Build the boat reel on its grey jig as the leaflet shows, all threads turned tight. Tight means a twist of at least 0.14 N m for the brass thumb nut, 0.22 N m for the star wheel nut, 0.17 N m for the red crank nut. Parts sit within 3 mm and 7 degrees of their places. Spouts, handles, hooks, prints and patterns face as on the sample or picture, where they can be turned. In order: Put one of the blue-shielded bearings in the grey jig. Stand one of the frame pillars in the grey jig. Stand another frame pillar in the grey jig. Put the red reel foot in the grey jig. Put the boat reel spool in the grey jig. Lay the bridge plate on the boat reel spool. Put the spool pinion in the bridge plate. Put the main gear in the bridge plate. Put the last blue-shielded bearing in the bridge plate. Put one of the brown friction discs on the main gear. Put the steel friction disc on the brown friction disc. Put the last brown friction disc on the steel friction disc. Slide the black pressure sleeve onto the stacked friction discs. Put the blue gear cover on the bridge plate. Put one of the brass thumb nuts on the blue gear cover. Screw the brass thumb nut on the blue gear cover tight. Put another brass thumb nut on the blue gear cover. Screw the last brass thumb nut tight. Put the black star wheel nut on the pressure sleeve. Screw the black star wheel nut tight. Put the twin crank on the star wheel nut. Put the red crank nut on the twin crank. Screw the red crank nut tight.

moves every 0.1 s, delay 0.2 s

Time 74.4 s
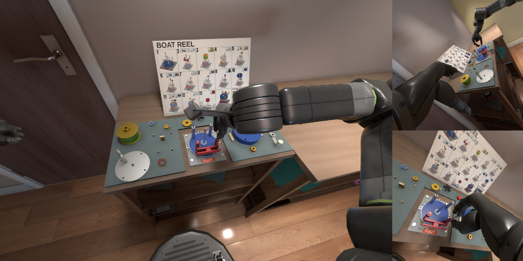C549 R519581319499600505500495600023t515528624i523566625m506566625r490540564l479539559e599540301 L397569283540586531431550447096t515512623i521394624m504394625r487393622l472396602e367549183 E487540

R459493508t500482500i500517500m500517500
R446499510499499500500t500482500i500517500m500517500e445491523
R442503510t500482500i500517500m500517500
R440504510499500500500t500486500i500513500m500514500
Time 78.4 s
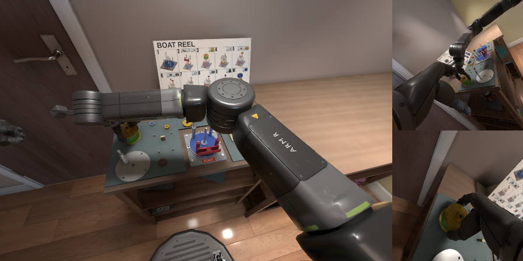C549 R438604333500600500498500600070t515505624i523589625m506590625r490540566l478539559e519550307 L398569283540586531431550447096t515512623i521394624m504394625r487393622l472396602e368549183 E487540

Rt500499500i500501500m500495500
Rm500495500
Rt500503500i500499500m500499500
Rt500508500i500497500m500498499r500500499l501500499
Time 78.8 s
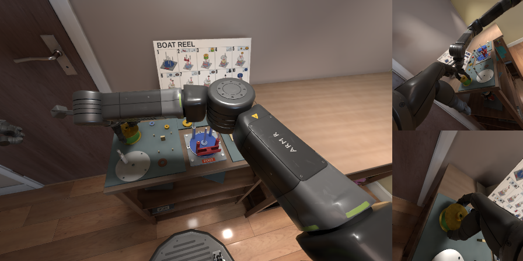C549 R438604333500600500498500600067t515504624i524589625m506585626r490540566l478539559e519550307 L398569283540586531431550447096t515512623i521394624m504394625r487393622l472396602e368549183 E487540

Rt500513500i500495500m500497499r500500497l501500497
Rt500513500i500494500m500495499
Rt500513500i499493500m500493499r500500497l501500497
Rm500492499r500500497l501501498
Rl501501498
Rr500500497l500500498
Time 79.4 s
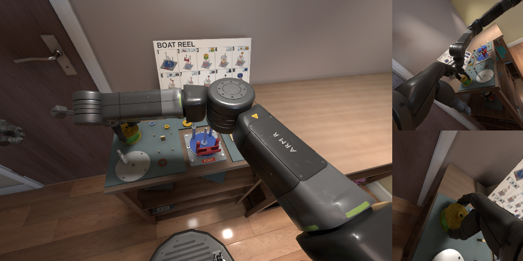C549 R438604333500600500498500600063t515507624i524587625m506585625r490540562l479539555e519550307 L398569283540586531431550447096t515512623i521394624m504394625r487393622l472396602e368549183 E487540

hold
R501495500r500501497l500500498
R501489500
R504480499500497500500
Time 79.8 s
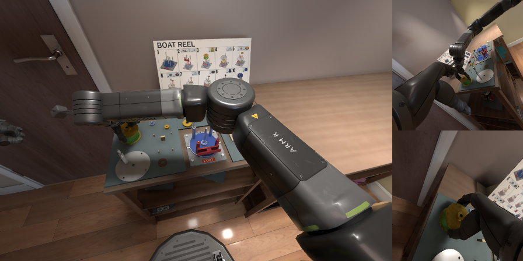C549 R438604333500600500498500600063t515507624i524587625m506585625r490540559l479539553e519550307 L398569283540586531431550447096t515512623i521394624m504394625r487393622l472396602e368549183 E487540

R510472498500490500500r500501498l500501499
R521465497500482500500
R533462496500476500500
R543462495500472500500r499502499l500501499
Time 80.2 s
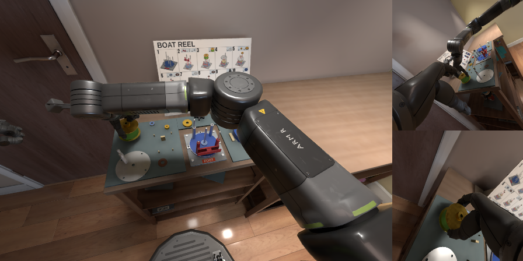C549 R442595333500600500487500599063t515507624i524587625m506585625r490541557l479541552e526546310 L398569283540586531432550447096t515512623i521394624m504394625r487393622l472396602e368549183 E487540

R549465495500470500500
R552468494500469500500
R554471493500469500500e571495501
R555473493500469500500e571496495
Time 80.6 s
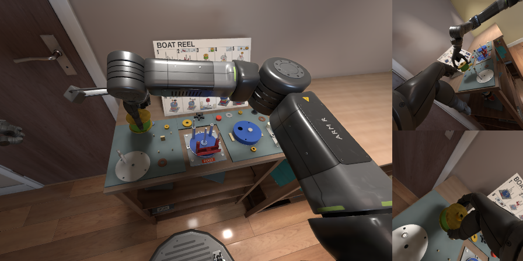C549 R459582331500600500450500587063t515507624i524587625m506585625r490543556l478542551e551541315 L398569283540586531432550447096t515512623i521394624m504394625r487393622l472396602e368549183 E487540

R556475493499470500500
R556478493499470500500
R558482493499469500500
R559486494499469500500
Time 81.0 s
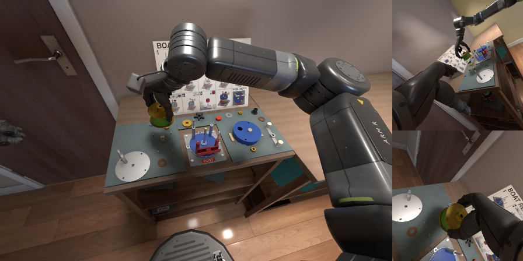C549 R482572328500600501417500556063t515507624i524587625m506585625r490543556l478542551e577542311 L397569283540586531432550447096t515512623i521394624m504394625r487393622l472396602e368549183 E487540

R560491494499469500500
R556501494499471500500
R547512494499473500500
R532519496499479500500
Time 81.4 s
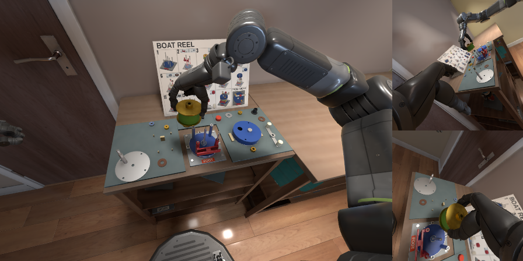C549 R501570326500600501403499524063t515507624i523587625m506585625r490543556l478542551e597548303 L397569284540586531432550447096t515512623i521394624m504394625r487393622l472396602e367549183 E487540

R518520498500485500500
R506515499500491500500e503506498
R502508499
hold
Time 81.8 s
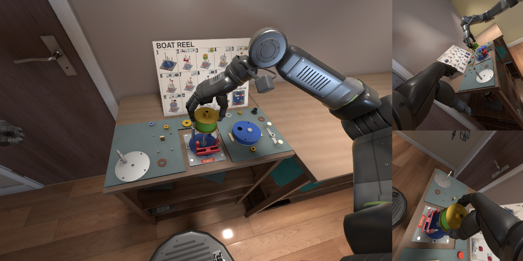C549 R510577325499600500400499501063t515507624i523587625m506585625r490543556l478542551e602553299 L397569283540586531432550447096t515512623i521394624m504394625r487393622l472396602e367549183 E487540

hold
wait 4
R501499499501500500500
R501501498503500500500
R501503498504500500500
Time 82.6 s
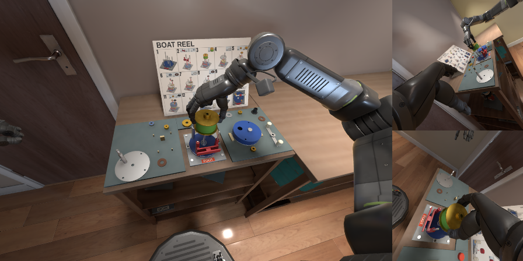C549 R510578325500600500400500501063t515507624i523587625m506585625r490543556l478542551e603553299 L397569283540586531431550447096t515512623i521394624m504394625r487393622l472396602e367549183 E487540

R502503497504500500500
R502503498
R502503499
R501502499
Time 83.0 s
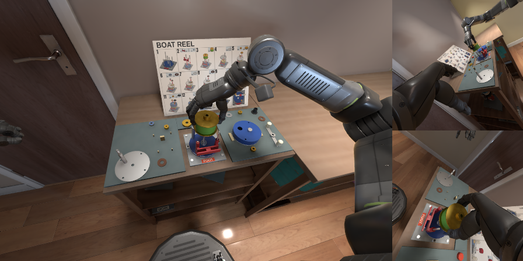C549 R510579325500600505400500501063t515507624i523587625m506585625r490543556l478542551e604553298 L397569283540586531431550447096t515512623i521394624m504394625r487393622l472396602e367549183 E487540

hold
R501499499
hold
hold
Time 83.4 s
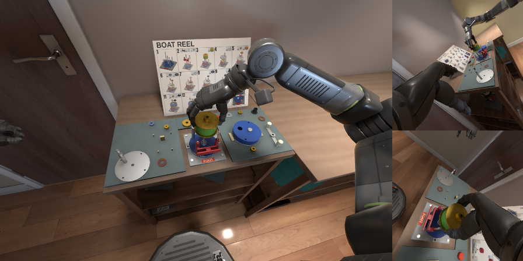C549 R510580325500600505400500501063t515507624i523587625m506585625r490543556l478542551e604554298 L397569283540586531431550447096t515512623i521394624m504394625r487393622l472396602e367549183 E487540

R501507500
R501515500
R501522499
R501522499
R501522499
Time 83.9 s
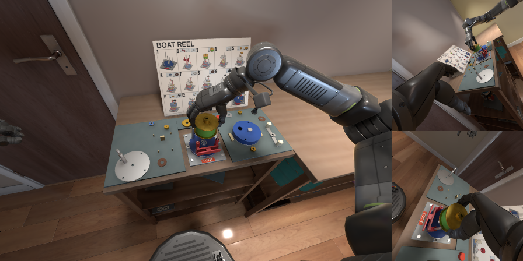C549 R510584325500600505400500501063t515507624i523587625m506585625r490543556l478542551e605556298 L397569283540586531431550447096t515512623i521394624m504394625r487393622l472396602e367549183 E487540

R501522499
R501521499
R501521499
R501517500e502504498
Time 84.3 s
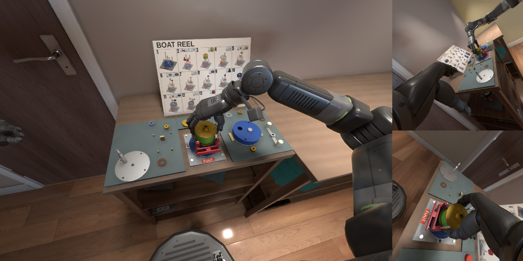C549 R510595325500600505400500501063t515507624i523587625m506585625r490543556l478542551e605560297 L397569283540586531431550447096t515512623i521394624m504394625r487393622l472396602e367549183 E487540

R501512499
R501505500
hold
hold
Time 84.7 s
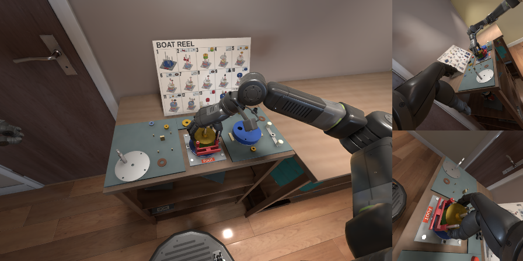C549 R510600325500600505400500501063t515507624i523587625m506585625r490543556l478542551e606561296 L397569283540586531431550447096t515512623i521394624m504394625r487393622l472396602e367549183 E487540

hold
Rt500506500i500497500m500496500
Rt500499500i500499500m500499500
Ri500501500m500501500
Rt500499500i500502500m500502500
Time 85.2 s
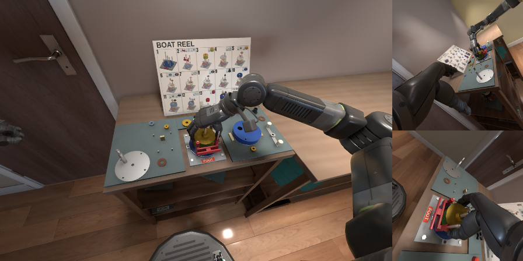C549 R510600325500600505400500501065t515506624i524587625m506585625r490543556l478542551e606561296 L397569283540586531431550447096t515512623i521394624m504394625r487393622l472396602e367549183 E487540

Rt500499500i500503500m500503500
Rt500498500i500503500m500503500
Rt500492500i500507500m500509500r500498504l500499503
Ri500507500m500509500r500499504
Rr500498507l501498506
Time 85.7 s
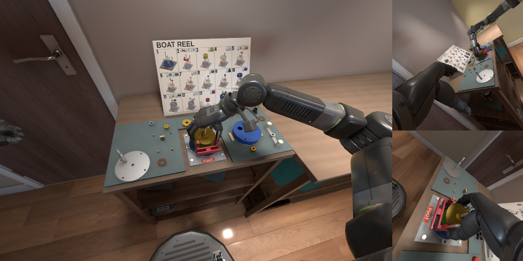C549 R510600325500600505400500501074t515502624i524592625m506590626r490542557l478541551e606561296 L397569283540586531431550447096t515512623i521394624m504394625r487393622l472396602e367549183 E487540

Rr500500504l501499504
R501493499r500500503l500500503
R501482499r500500502l500500502
R500469499r500500502
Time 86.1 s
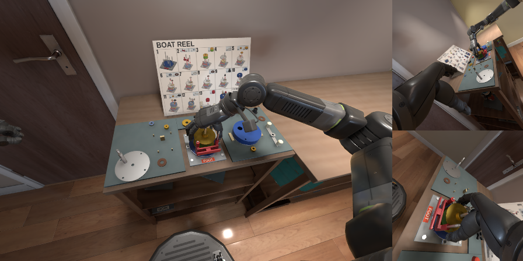C549 R510599325500600505400500501085t515497624i524597625m506597625r490541563l478540557e606561296 L397569283540586531431550447096t515512623i521394624m504394625r487393622l472396602e367549183 E487540

R500460499
R498460499500498500500t500506500i500494500m500495500r500499502l501500501
R493468497500496500500t500512500i500488500m500489500l501500501
R480478493500491500500t500512500i500487500m500488500
